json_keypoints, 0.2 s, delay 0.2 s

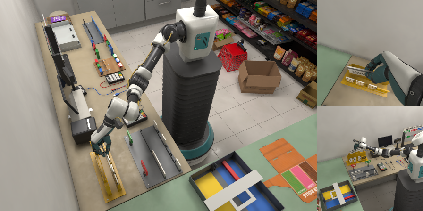R 528 -662 216, 38 2 -93, 5 -100 0, 0, tips 15 38 124, 25 52 126, 6 54 125, -10 42 56, -22 42 51. Base. Camera 1100 -596 1139, -63 20 -75, 31 95 0
{"arm": {"points": [482.9, -664.5, 327.2, 527.5, -652.3, 216.0, 528.5, -672.3, 216.0], "thumb": [15.0, 38.0, 123.9], "index": [24.5, 51.9, 125.7], "middle": [6.3, 54.0, 125.0], "ring": [-10.5, 42.4, 56.1], "little": [-21.9, 41.6, 50.6]}, "base": [0.0, 0.0, 0.000]}

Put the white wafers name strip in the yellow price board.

{"arm": {"points": [498.5, -700.6, 315.3, 543.6, -689.6, 204.2, 544.5, -709.6, 204.4], "thumb": [17.1, 54.0, 117.9], "index": [22.0, 43.5, 122.5], "middle": [5.2, 46.8, 121.5], "ring": [-10.7, 42.6, 56.0], "little": [-21.2, 40.8, 51.3]}}
